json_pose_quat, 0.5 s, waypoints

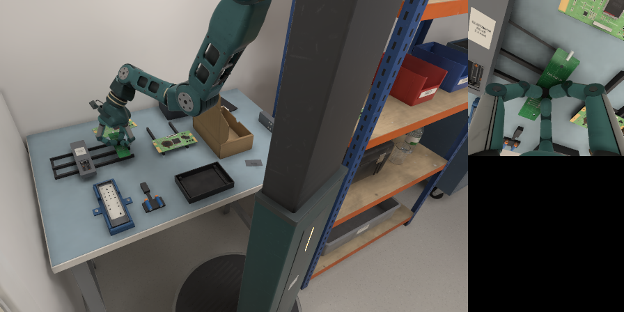R 503 106 866, 0 0 -100, -30 -95 0, 14, tips 0 -16 136, 13 8 137, -13 8 137. Base. Camera -324 528 1555, 48 -61 -64, -75 -66 7
{"arm": {"position": [0.503, 0.106, 0.866], "rotation": [0.002, -0.988, 0.152, 0.000], "gripper": 0.014, "thumb": [0.000, -0.016, 0.136], "index": [0.013, 0.008, 0.137], "middle": [-0.013, 0.008, 0.137]}, "base": [0.000, 0.000, 0.000]}

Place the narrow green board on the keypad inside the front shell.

{"arm": {"position": [0.355, 0.227, 0.883], "rotation": [0.002, -0.988, 0.151, 0.001], "gripper": 0.000, "thumb": [0.000, -0.014, 0.135], "index": [0.009, 0.006, 0.134], "middle": [-0.009, 0.006, 0.134]}}
